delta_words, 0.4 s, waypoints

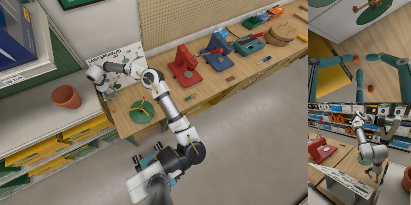R -348 862 447, 0 100 0, 85 0 -53, 34, tips 0 -24 199, 20 11 199, -20 12 199. Camera 907, 0 91 42, 100 0 0

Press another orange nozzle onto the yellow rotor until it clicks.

R left 11 down 30 near 5 tipaway 0 open 1i499500500m500500500
